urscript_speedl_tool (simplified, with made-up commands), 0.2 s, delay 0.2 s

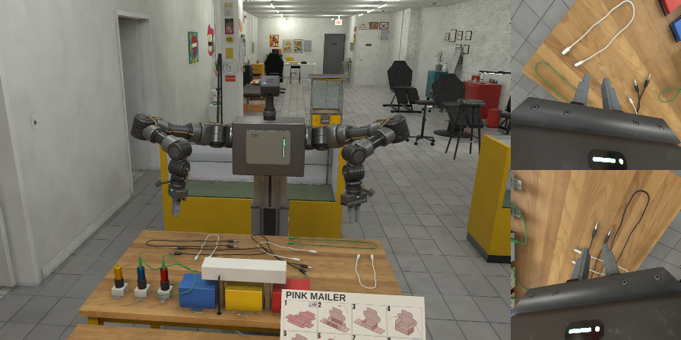R -355 740 1744, -12 99 -7, -49 0 87, 23. L 424 740 1667, 7 99 -12, -87 0 -50, 23. Base. Camera 943, 0 30 96, 100 0 0

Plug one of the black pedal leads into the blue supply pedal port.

right: speedl(in_tool([-0.016, 0.010, 0.041, -0.02, 0.05, 0.19]), a=5)
right: rq_move(201)
left: speedl(in_tool([0.000, 0.000, 0.000, 0.00, 0.00, 0.00]), a=5)
left: rq_move(203)
set_base([0.000, 0.000, 0.00])
